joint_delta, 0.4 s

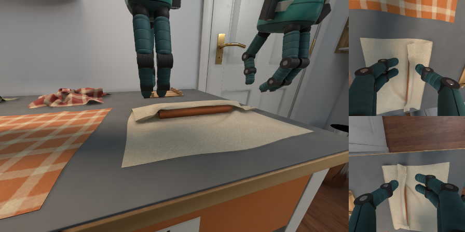R joints 102 96 -55 137 97 -87 -115, 410 -255 255, 18 0 -98, -98 -5 -18, 32, tips 0 -25 145, 12 24 146, -12 24 146. L joints 124 38 -69 117 -90 97 110, 399 -28 254, 18 0 -98, 98 6 18, 32, tips 0 25 145, 12 -24 146, -12 -24 146. Torso joints 336. Base. Head -12 20. Camera 180 -20 275, 92 -20 -34, -21 -98 0

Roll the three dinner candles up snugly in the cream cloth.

R501494479525518498525494t500504500i500496499m500496499 L481487501514520492525493t500495499i500504499m500504499 E501500
